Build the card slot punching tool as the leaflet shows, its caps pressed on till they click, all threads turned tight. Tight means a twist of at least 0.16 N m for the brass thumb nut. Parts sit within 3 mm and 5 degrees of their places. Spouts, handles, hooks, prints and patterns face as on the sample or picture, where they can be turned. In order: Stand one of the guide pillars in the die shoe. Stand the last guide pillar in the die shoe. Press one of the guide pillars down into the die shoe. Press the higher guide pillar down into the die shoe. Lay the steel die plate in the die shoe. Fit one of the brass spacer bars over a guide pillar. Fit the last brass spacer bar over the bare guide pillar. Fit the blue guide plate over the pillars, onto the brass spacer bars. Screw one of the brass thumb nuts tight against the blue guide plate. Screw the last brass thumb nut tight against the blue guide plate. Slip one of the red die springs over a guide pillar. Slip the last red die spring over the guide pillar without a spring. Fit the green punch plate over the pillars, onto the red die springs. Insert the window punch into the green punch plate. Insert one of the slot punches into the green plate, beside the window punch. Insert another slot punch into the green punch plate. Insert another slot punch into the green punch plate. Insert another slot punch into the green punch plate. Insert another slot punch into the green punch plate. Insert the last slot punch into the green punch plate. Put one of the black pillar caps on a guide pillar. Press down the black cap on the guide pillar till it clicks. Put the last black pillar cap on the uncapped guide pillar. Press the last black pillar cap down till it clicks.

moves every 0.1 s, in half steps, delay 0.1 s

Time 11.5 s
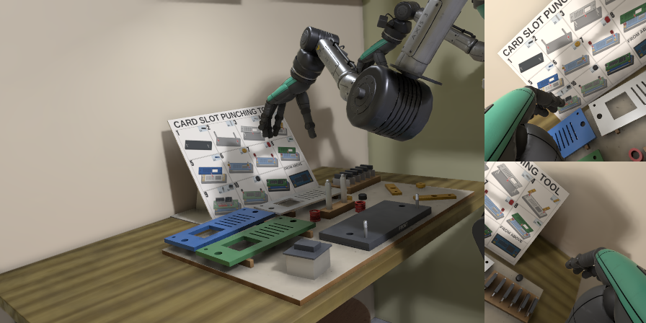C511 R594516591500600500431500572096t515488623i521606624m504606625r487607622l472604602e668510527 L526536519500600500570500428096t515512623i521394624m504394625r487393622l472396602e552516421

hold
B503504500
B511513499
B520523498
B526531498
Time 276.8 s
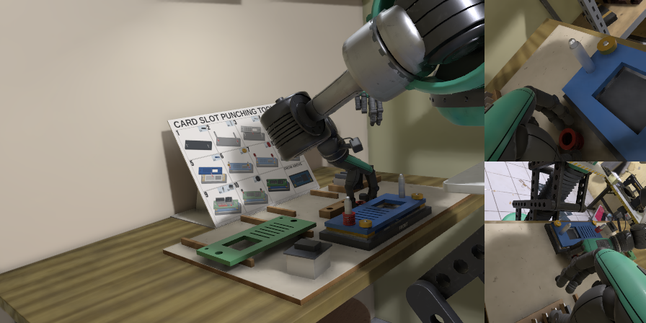C511 R595542593500600500489500401029t515525624i524569625m506569625r490541566l479539560e634490548 L568586534500600501412500452031t515476624i524430626m506430625r490460566l479461560e521524446

Lt500494499i500503499m500503499r500500499l500500499
Lt500499500i500504500m500503500r499500500l500501500
Lt500497500i500505500r500500501
Lt500502500i500504500m500504500
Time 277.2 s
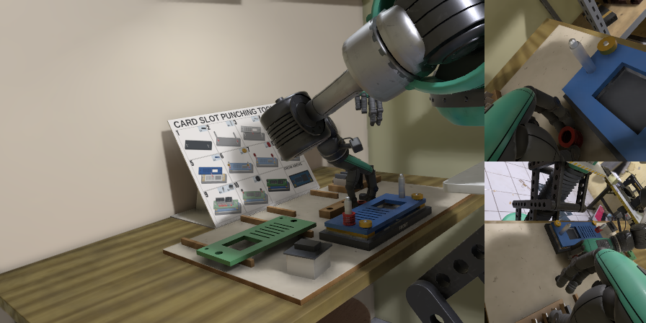C511 R595542593500600500489500401029t515525624i524569625m506569625r490541566l479539560e634490548 L568586534500600501412500452022t515472624i524436625m507435625r490460566l479461559e521524446

Lt500498500i500500499m500500499r501500500
Lt500493498i500501499m500501499r500500498l500499498
Lt501487497i499503499m500503499r500500497l501500497
Lt501489497i499504499r500500497l501500497
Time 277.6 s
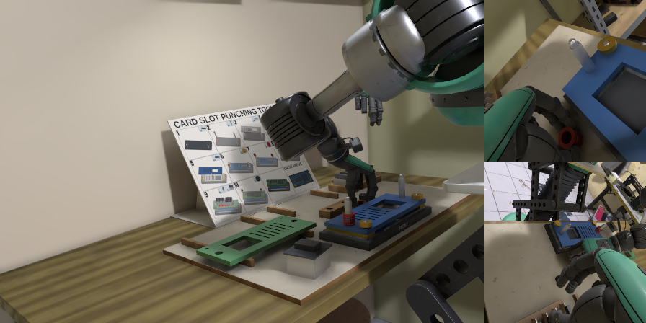C511 R595542593500600500489500401029t515525624i524569625m506569625r490541566l479539560e634490548 L568586534500600501412500452020t515471624i524436625m507435625r490460565l479461558e521524446

Lt501491498i499505499m499506498r500500497l501500497
Li499506499r500500497
Lr500500497l500500498
Lm500505498r500500497l500500498
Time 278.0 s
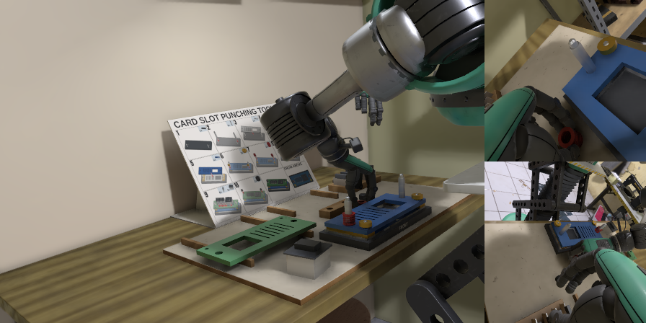C511 R595542593500600500489500401029t515525624i524569625m506569625r490541566l479539560e634490548 L568586534500600501412500452019t515470624i523437625m506436625r491460562l479461555e521524446

L500496500
L501480498t501490497r500499497l500499498
L508458496
L526436489e480474500
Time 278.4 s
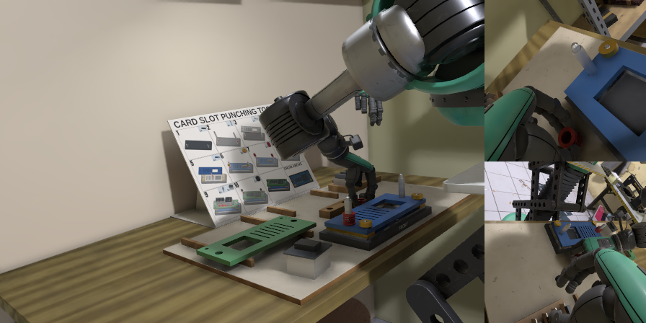C511 R595542593500600500489500401029t515525624i524569625m506569625r490541566l479539560e634490548 L569583534500600501412500452019t515470624i523437625m506436625r491460558l479460553e520524446

L546422479r499499499l500499499e479468502
L563418472e482468504
L571420468
L572426467r500499499l500499499
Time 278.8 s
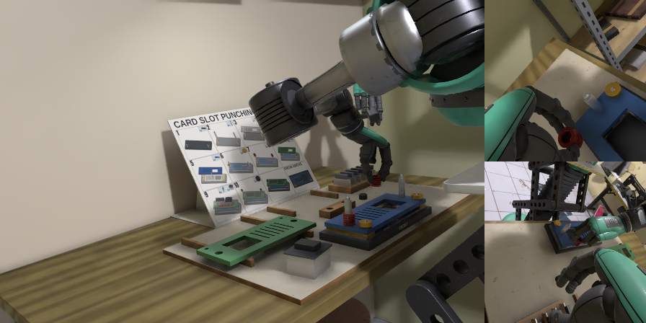C511 R595542593500600500489500401029t515525624i524569625m506569625r490541566l479539560e635490548 L581565528499600501412500452019t515470624i523437625m506436625r490459557l478459552e516516447

L564438471
L544474481
L526506489
L511514496
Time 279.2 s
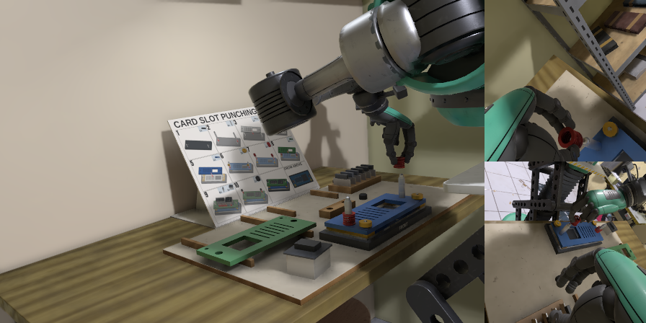C511 R595542593500600500489500401029t515525624i524569625m506569625r490541566l479539560e635490548 L591558524499600501412500452019t515470624i523437625m506436625r490458556l478458551e516514449

hold
hold
hold
L497500498500498497500
L496500495498500496500
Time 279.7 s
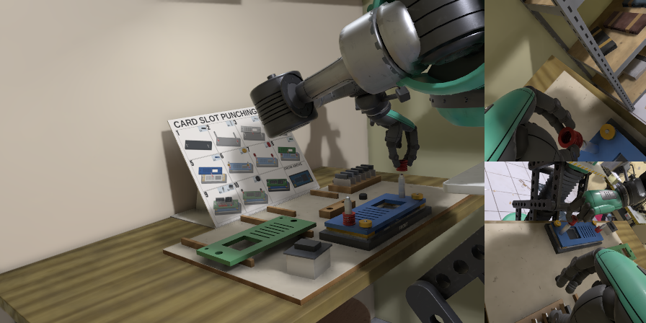C511 R595542593500600500489500401029t515525624i524569625m506569625r490541566l479539560e635490548 L592559523500600501412500452019t515470624i523437625m506436625r490458556l478458551e516515448

L495500494498500496500
L496500495498500496500
hold
hold
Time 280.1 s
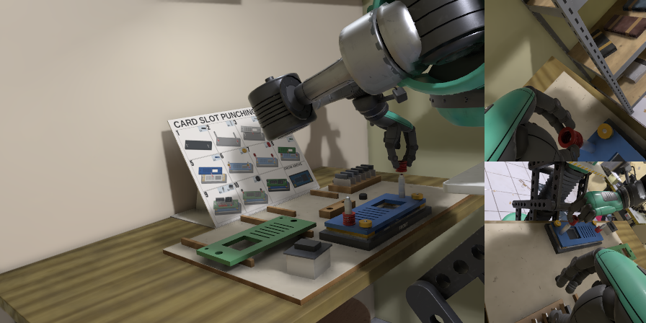C511 R595542593500600500489500401029t515525624i524569625m506569625r490541566l479539560e635490548 L591560522503600499413502451019t515470624i523437625m506436625r490458556l478458551e516516447

hold
hold
L500500500
L500508500
L500518500
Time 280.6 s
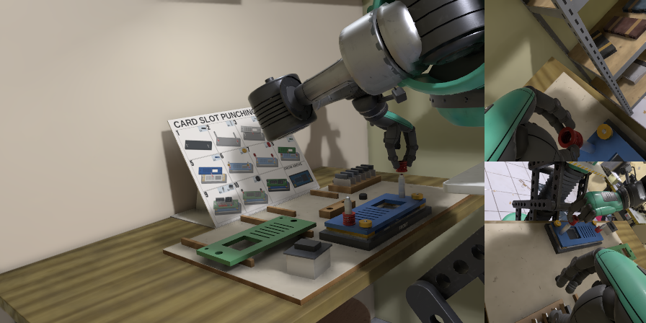C511 R595542593500600500489500401029t515525624i524569625m506569625r490541566l479539560e635490548 L591560522503600499413502452019t515470624i523437625m506436625r490458556l478458551e516516447

L500522500
L500524500
L500530500
L502538501
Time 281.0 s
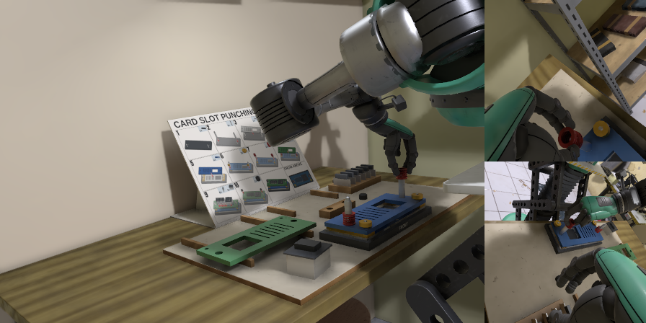C511 R595542593500600500489500401029t515525624i524569625m506569625r490541566l479539560e635490548 L591565523503600499413502452019t515470624i523437625m506436625r490458556l478458551e516518447

L502544501t500491498r500499499
L500544500e507514498
L500534500e505508496
L500522500e504506498
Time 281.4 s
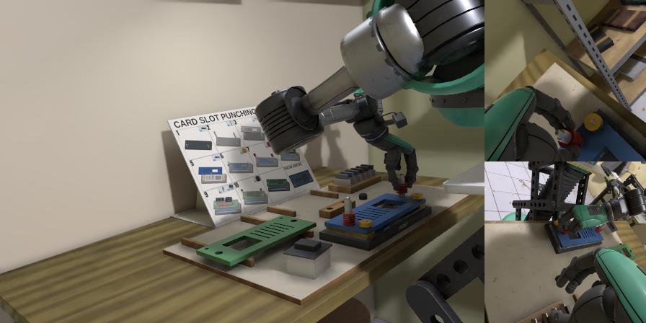C511 R595542593500600500489500401029t515525624i524569625m506569625r490541566l479539560e635490548 L591574523503600499413502452019t515471624i523438625m506436625r490457556l478458551e518521446

L501510498
hold
L500500500
hold
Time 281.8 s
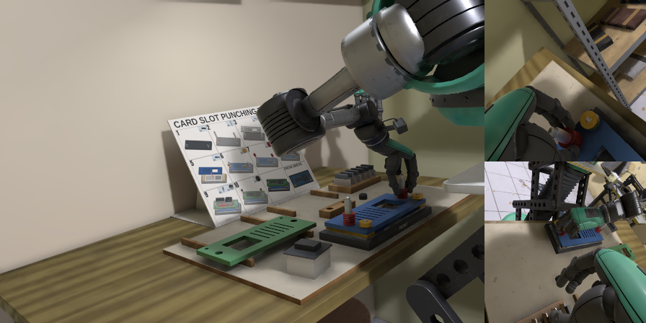C511 R595542593500600500489500401029t515525624i524569625m506569625r490541566l479539560e634490548 L591576523503600499413502452019t515471624i523438625m506436625r490457556l478458551e519522446

Lt501492498i500503499m500503499
Lt500497500i500501500m500501500
Lt500501500i500499500m500499500
Lt500501500i500499500m500499500
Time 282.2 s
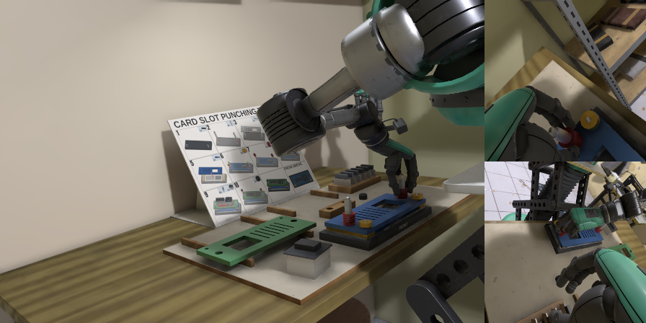C511 R595542593500600500489500401029t515525624i524569625m506569625r490541566l479539560e634490548 L591576523503600499413502452020t515471624i524437626m506435625r490457556l478458551e519522446

Lt500502500i500498500m500498500
Lt500502500i500497500m500498500
Lt500503500m500497500
Li500496500r500501502l500501501
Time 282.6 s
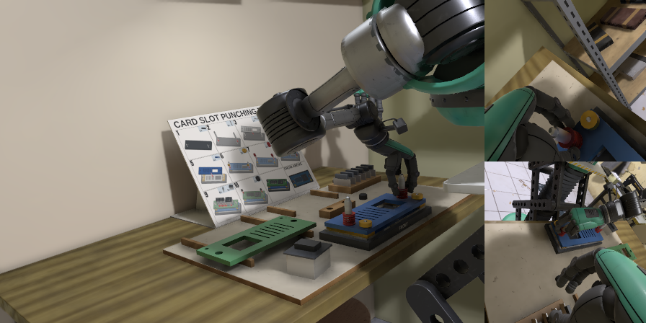C511 R595542593500600500489500401029t515525624i524569625m506569625r490541566l479539560e634490548 L591576523503600499413502452025t514473624i524434626m506433625r490457556l478458551e519522446

Lr500502506l500502505
Lr500501504l500501504
L500496500r500502504l500500504
L500480500r500501505l501501504
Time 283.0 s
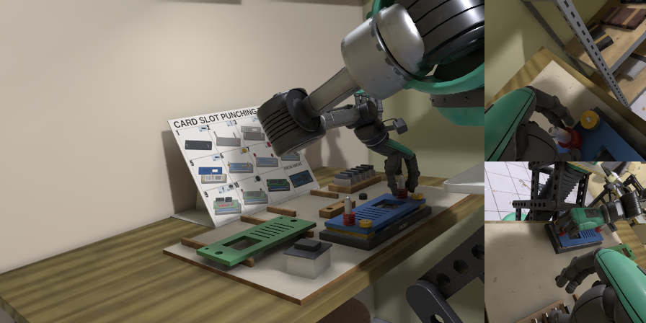C511 R595542593500600500489500401029t515525624i524569625m506569625r490541566l479539560e634490548 L591576523503600499413502452029t514475624i524431626m506431625r490459560l478460555e519522446

L500460500t501503500i500497500m500497500
L497434498t501508500i500492500m500492500l501501503
L488418493498498499500t500513500i500487500m500487500r500500502
L457442478499494502500t500513500i500488500m500487500
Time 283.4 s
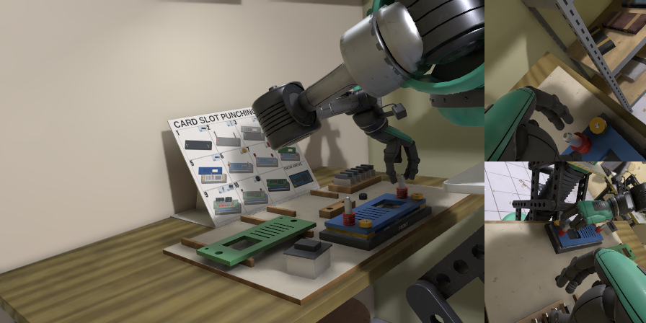C511 R595542593500600500489500401029t515525624i524569625m506569625r490541566l479539560e634490548 L591566523503600499413502451040t515480624i524426626m506426625r490460565l479461559e517519446

L426480459498492503500m500492500e445484446
L407506448498492503500e440492427
L402514447498490503500e446496422
L404518448498490503500e453498420
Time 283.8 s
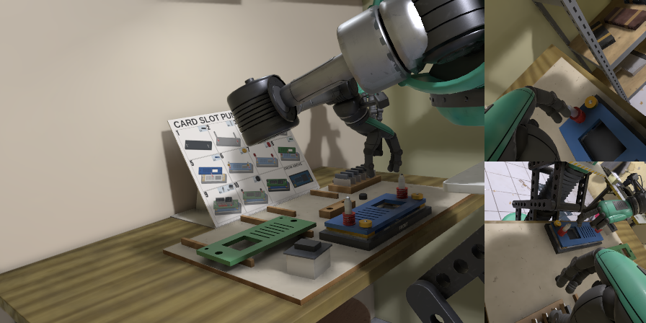C511 R595542593500600500489500401029t515525624i524569625m506569625r490541566l479539560e634490548 L575562514501600499416500446060t515491624i524416626m506416625r490460566l479461559e507515437

L406518449498490503500e460494420
L407518448496490505500
L405516446496490505500
L404516448496490505500
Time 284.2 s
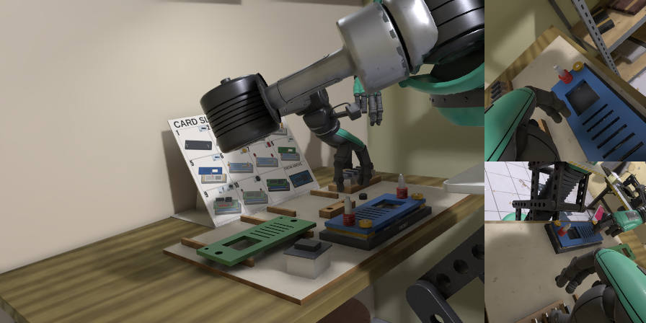C511 R595542593500600500489500401029t515525624i524569625m506569625r490541566l479539560e635490548 L554566503499600497420497440061t515491624i524416626m506416625r490460566l479461559e498515419

L404518448496490505500
L406518449498490503500
L406518449498490503500
L406516449496490505500e494478435
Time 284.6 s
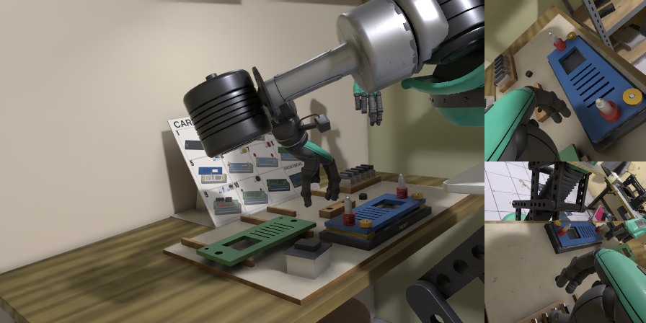C511 R595542593500600500489500401029t515525624i524569625m506569625r490541566l479539560e634490548 L534570492497600496425495434061t515491624i524416626m506415625r490460566l479461559e494513402

L406516449496490505500
L406516449496490505500
L406516449498490503500
L404516448498490503500
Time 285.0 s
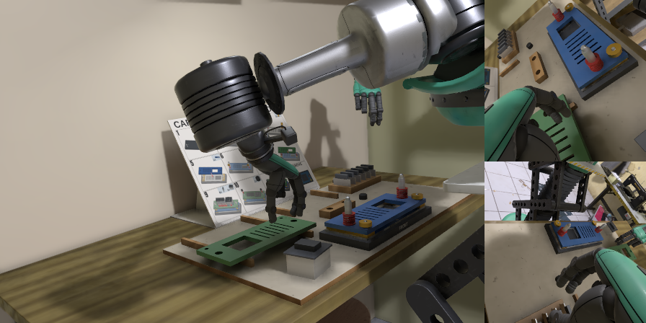C511 R595542593500600500489500401029t515525624i524569625m506569625r490541566l479539560e634490548 L513573481494600493431491429061t515491624i524416626m506415625r490460566l479461559e494509388

L406518449496490505500
L409516452496492505500
L416514455498492503500
L438510466498494503500
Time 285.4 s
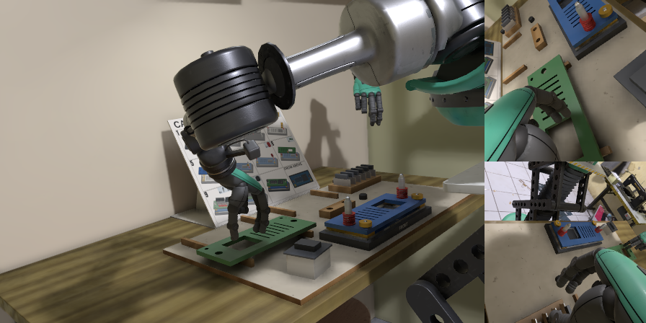C511 R595542593500600500489500401029t515525624i524569625m506569625r490541566l479539560e634490548 L494577471492599491436488424061t515491624i524416626m506415625r490460566l479461559e495507380

L460508477498496503500
L481504488499498502500e498492499
hold
hold
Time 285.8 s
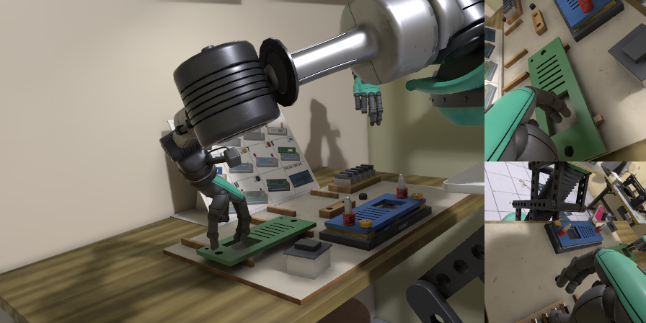C511 R595542593500600500489500401029t515525624i524569625m506569625r490541566l479539560e634490548 L486578466491599490438487423061t515491624i524416626m506415625r490460566l479461559e495506377

hold
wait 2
L499510502
L499520502
L499530502
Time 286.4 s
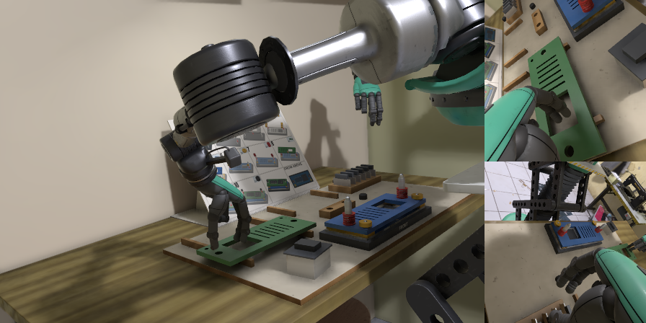C511 R595542593500600500489500401029t515525624i524569625m506569625r490541566l479539560e634490548 L486579466491599490438487423061t515491624i524416626m506415625r490460566l479461559e495505377

L499534502
L500530500
L501522498t500498500i500502500m500502500
L502512501t500494500r500500499
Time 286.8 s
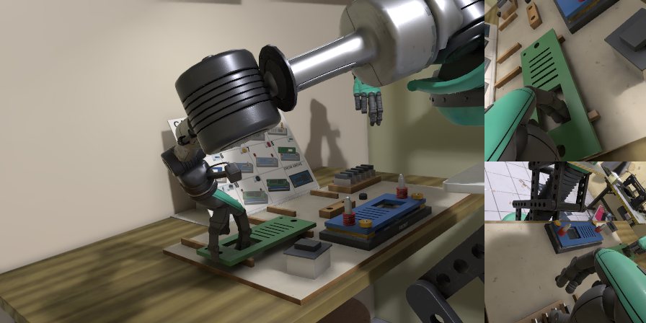C511 R595542593500600500489500401029t515525624i524569625m506569625r490541566l479539560e634490548 L486585467491599490438487423061t515491624i524416626m506415625r490460566l479461559e495508379

L502504501499500502500t500497500i500501500m500502500r499500500
L502500504t500497500i500501500
L504500505496500502500t500491499i500504499m500504499r500499499l500500499
L504500505t501484498i499507499m500507498r500500497l500500497
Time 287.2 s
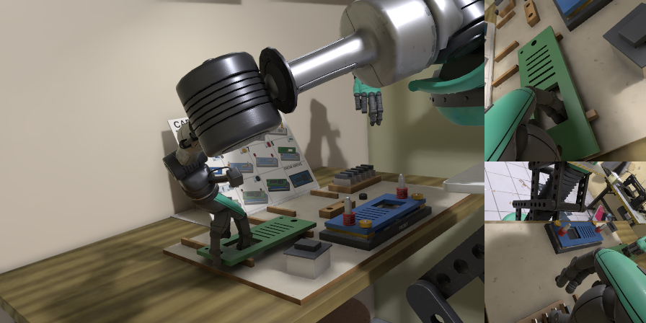C511 R595542593500600500489500401029t515525624i524569625m506569625r490541566l479539560e634490548 L486587467491599489438486423056t515488624i524418626m506418625r490460566l479461559e495509380

L504500505498500503500t501482498i499507500m500508499l501500497
L504498505t501483498i499508500m500508499r500500497
L505496504498500503500t500486498i500508499m500509499r500500497l501499497
L505492504490500507500i500509499m500509499
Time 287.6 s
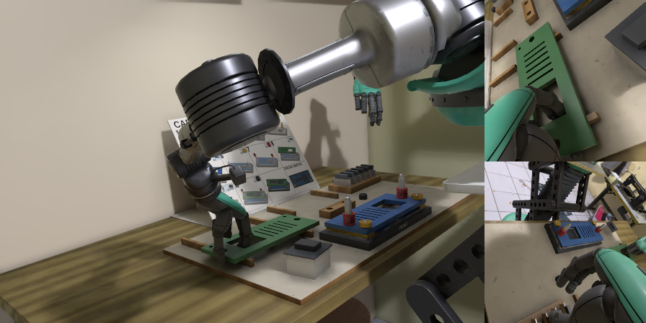C511 R595542593500600500489500401029t515525624i524569625m506569625r490541566l479539560e634490548 L486587468489599487438483423040t516479624i523424625m506423625r490460563l479461557e495509381

L504484505482500514500t501485497i500509499m500509498r500500497l500500498
L504478505477500518500t501484497i499509499r500499497l500500498
L502476504476500519500t501483497i499509499l500500498
L500478503477500520500
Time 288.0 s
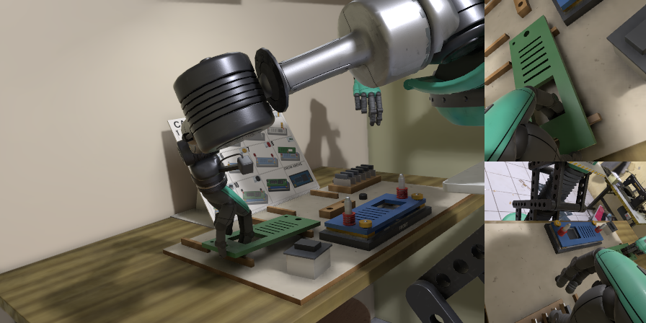C511 R595542593500600500489500401029t515525624i524569625m506569625r490541566l479539560e634490548 L487584468481595476441469426035t515477624i523426625m506428624r490460559l479460554e494508385

L499484502478500519500t501491498i500507499m500503500r500499499l500499499
L500488500480500517500t500498499i500502500m500501500r500501500l500500501
L498490499481500516500t500501500i500501500r500501501e493490532
L500490500480500517500t500502500i500499500m500498500
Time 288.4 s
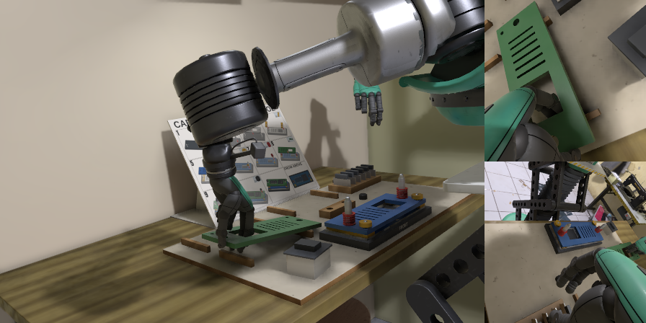C511 R595542593500600500489500401029t515525624i524569625m506569625r490541566l479539560e634490548 L486581468468586461446450432031t515475624i524426625m506431624r490459558l478460552e493507392

L502492501478500516500t500502500i500499500m500497500
L504494505478500516500t500503500i500498500m500497500
L505496506480500517500t500504500i500497500m500496500
L505496504487500510500i499498500
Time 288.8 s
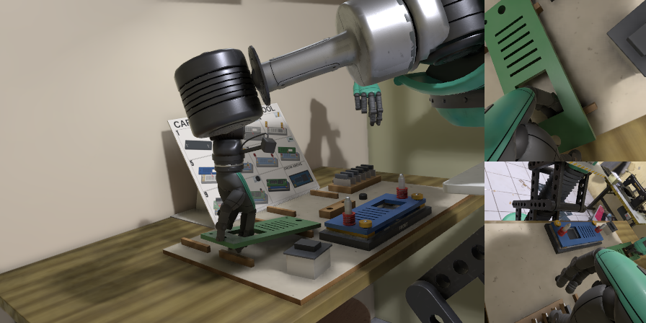C511 R595542593500600500489500401029t515525624i524569625m506569625r490541566l479539560e635490548 L486579468459575448454434441037t515477624i524422625m507428624r490460559l478460553e492506400

L502496501495500504500m500498500
L500498500
hold
Li501500500m500498501r500500507l501501506
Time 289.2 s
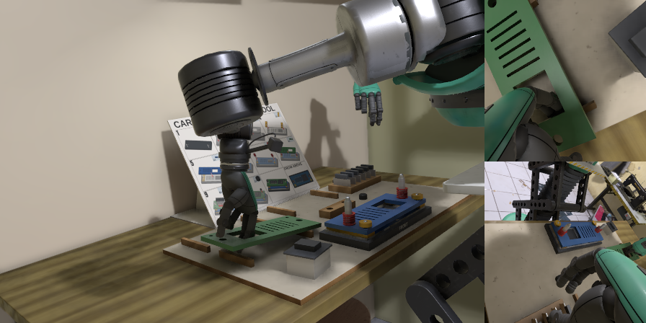C511 R595542593500600500489500401029t515525624i524569625m506569625r490541566l479539560e635490548 L486579468455569444457428446044t515480624i523419625m507424624r490460559l478460553e492506404

L503500502t501494500i500503500m500501501r500500506l501501505
L503502502t501487498i500507499m500505499r500499502l500500502
L505504504t501482496i499511499m499509498r500500497l500500498
L505504504i500508499m499506498r500500497l501499497
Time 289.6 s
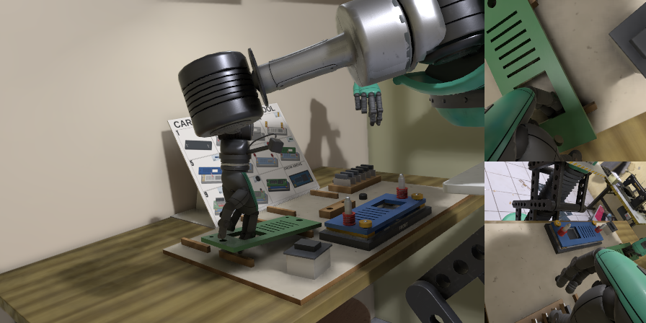C511 R595542593500600500489500401029t515525624i524569625m506569625r490541566l479539560e635490548 L487579469455569444457428446037t516475624i523421625m507425625r490460564l479461558e492507404

L503504502t501492497i500506499m500505499r500500497
L503502502t500499500i500502500m500501500r500500497l501499498
L505502504t500498500i500503500m500502500l500500498
L505502504t500497499m500503499r500499497l500500498
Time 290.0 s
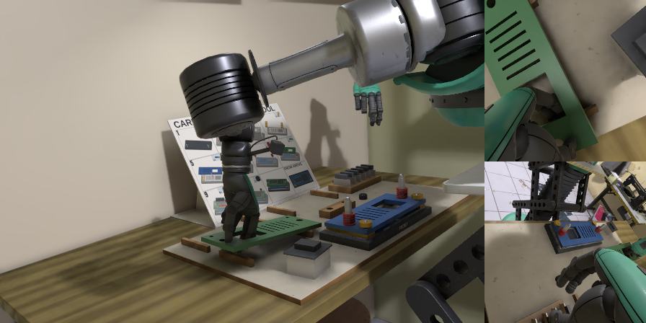C511 R595542593500600500489500401029t515525624i524569625m506569625r490541566l479539560e635490548 L487580469455569444457428445018t516461620i523428624m506430623r490460560l479460555e493507405

L505504504t501491497i499510498m500509498l500500498
L505504504m500509498l500499498
L502502504t501491498r499499499
L502502504t501490497i500508499m500508498r499499499l500499499
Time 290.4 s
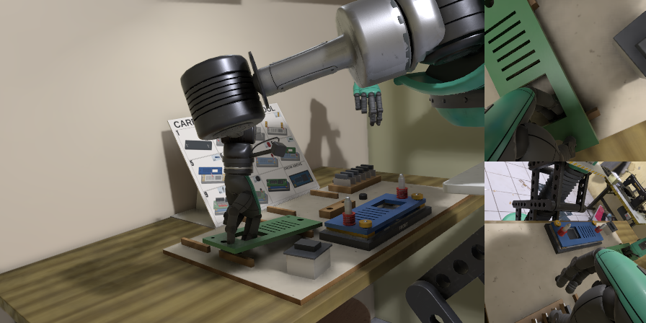C511 R595542593500600500489500401029t515525624i524569625m506569625r490541566l479539560e635490548 L488581470455569444457428446014t516461620i523431624m506433624r491459557l479460552e493508406

L502498501502500497500t501489497l500499499
L503492500505500496500t501488496i499509498m499509497r500499499
L501486498506500495500i499509498m499510497r500498499
L498482499508500493500
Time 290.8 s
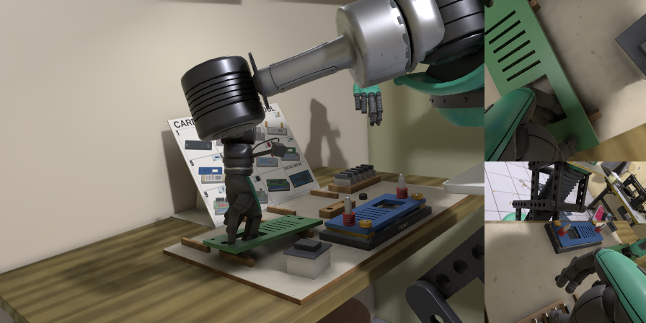C511 R595542594500600500489500401029t515525624i524569625m506569625r490541566l479539560e635490548 L488581471455570444456429445013t516460621i523431625m506433625r490458556l478459551e493508405

L498478499512500491500
L500474497513500490500
L500472497512500491500
L500472500510500493500
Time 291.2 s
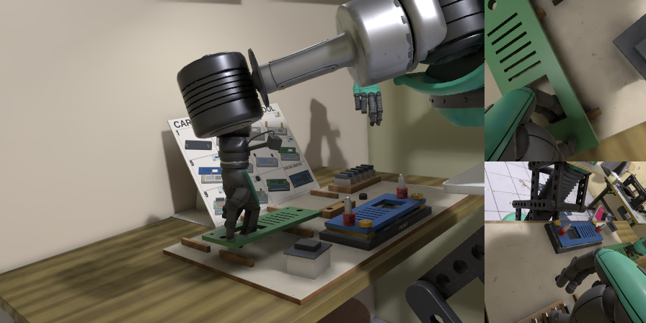C511 R595542594500600500489500401029t515525624i524569625m506569625r490541566l479539560e635490548 L488578470459575449453434441014t516460621i523430625m506433625r490457556l478458551e492506401

L500480500
hold
hold
L500498500502500497500
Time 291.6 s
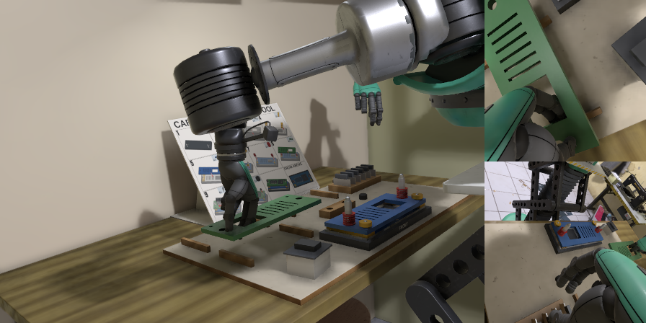C511 R595542593500600500489500401029t515525624i524569625m506569625r490541566l479539560e635490548 L488574470461578451452437439014t516460621i523430625m506433625r490457556l478458551e492505399

hold
L503496500505500496500
L503496500
hold
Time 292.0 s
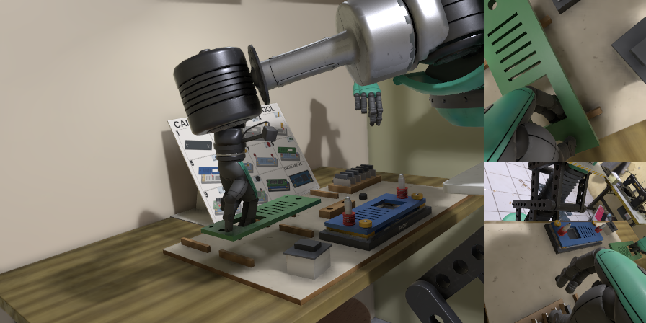C511 R595542593500600500489500401029t515525624i524569625m506569625r490541566l479539560e635490548 L488574470461578452451438438014t516460621i523430625m506433625r490457556l478458551e492505399

hold
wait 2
L503498500t503488496m500511495
hold
hold
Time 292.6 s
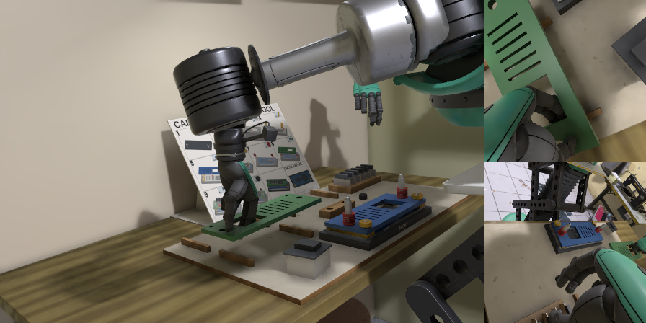C511 R595542593500600500489500401029t515525624i524569625m506569625r490541566l479539560e635490548 L488574470461579452451438438013t516460621i523430625m506433625r490457556l478458551e492505398

hold
L502484501
L502468504502504497500
L504454511504512498500
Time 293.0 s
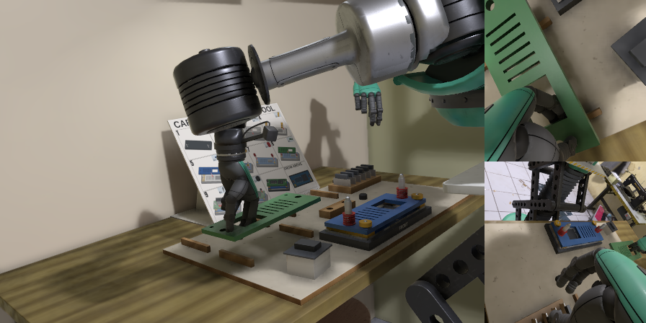C511 R595542593500600500489500401029t515525624i524569625m506569625r490541566l479539560e635490548 L488573470461579452451438438013t517460622i524430625m507433625r490457556l478458551e492505398

L507450518504520498500
L511458526501528498500
L512470531501534498500
L512482531504536498500e500490527
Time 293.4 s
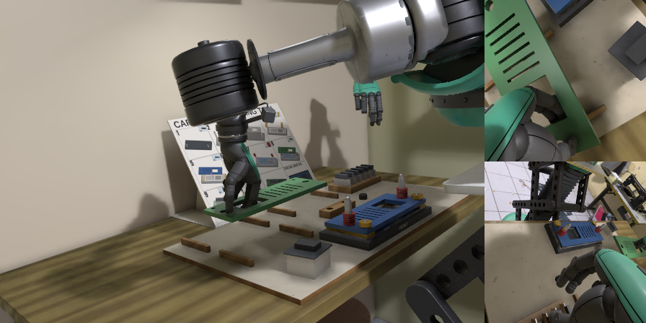C511 R595542593500600500489500401029t515525624i524569625m506569625r490541566l479539560e635490548 L489565474455579458443438445013t517460622i524430625m507433625r490457556l478458551e491502401

L510490530504536498500
L513494530501536498500
L514496531501536498500
L518496533504538498500
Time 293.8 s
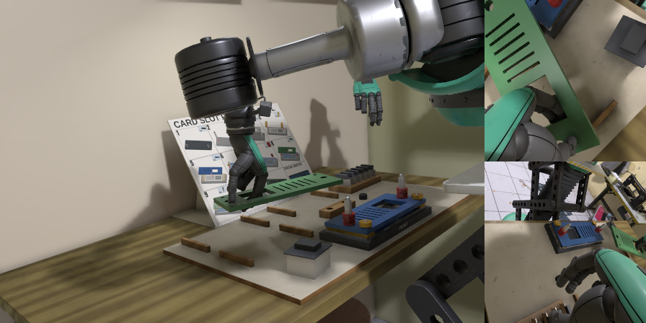C511 R595542593500600500489500401029t515525624i524569625m506569625r490541566l479539560e635490548 L491562482444578473430438465013t517460622i524430625m507433625r490457556l478458551e492501408

L519496534502538497500
L522494534502538497500
L524494535502538497500
L525494534501536498500
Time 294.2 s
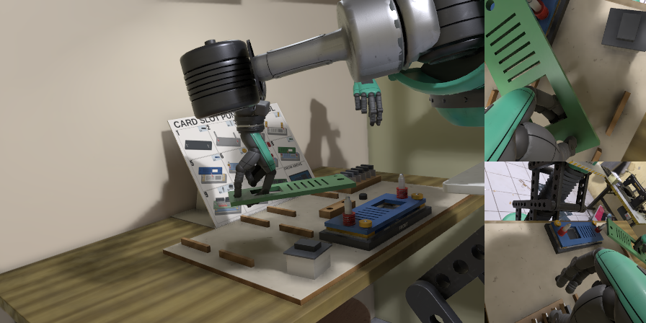C511 R595542593500600500489500401029t515525624i524569625m506569625r490541566l479539560e635490548 L495562489439578488424438483013t517460622i524430625m507433625r490457556l478458551e492502412

L528496533501536498500
L528496533502536497500
L530496533501536496500e507494530
L533494532500536497500
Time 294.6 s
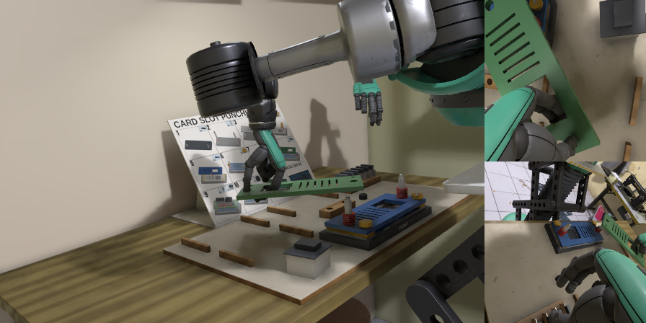C511 R595542594500600500489500401029t515525624i524569625m506569625r490541566l479539560e635490548 L500562497437578505422437503013t517460622i524430625m507433625r490457556l478458551e494502418

L535494534500536497500
L538494533500538497500t502488495i499509498m499512494
L539496532501538496500
L542496531501538496500
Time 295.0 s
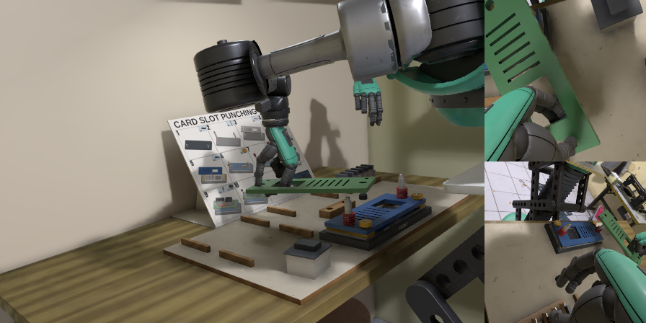C511 R595542594500600500489500401029t515525624i524569625m506569625r490541566l479539560e635490548 L507561505441578522426437524013t517460622i524430625m506433625r490457556l478458551e496501425

L543494530500538497500
L544494528500536497500
L545494526500534497500
L546496525500536497500
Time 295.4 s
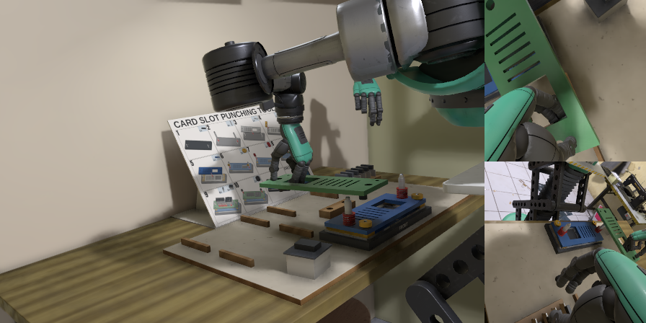C511 R595542594500600500489500401029t515525624i524569625m506569625r490541566l479539560e635490548 L517561513450577539437437545013t516460621i523430625m506433625r490457556l478458551e499502432

L546496525500538497500
L549494524500538497500e516492529
L553494522500538497500
L554494521498538499500
